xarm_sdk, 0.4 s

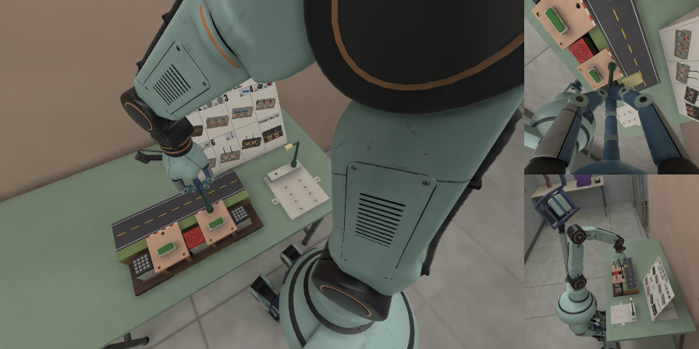R 339 95 234, -2 1 -100, 29 -96 -1, 0, tips 0 -7 148, 4 3 145, -8 4 147. Base. Camera 26 162 705, 40 -37 -84, -68 -73 0
arm.set_servo_cartesian([338.6, 94.8, 233.6, -179.2, 1.2, 17.0])
arm.set_gripper_position(0)
arm.move_thumb(0.0, -7.1, 147.8)
arm.move_index(3.8, 3.2, 145.3)
arm.move_middle(-8.4, 3.6, 147.0)
base.move(0.0, 0.0, 0.0)

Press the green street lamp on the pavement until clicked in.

arm.set_servo_cartesian([337.1, 94.3, 223.7, -179.1, 1.6, 17.0])
arm.set_gripper_position(54)
arm.move_thumb(0.0, 10.0, 138.0)
arm.move_index(-13.0, -7.1, 135.4)
arm.move_middle(11.7, -6.6, 134.5)
base.move(0.0, 0.2, 0.0)
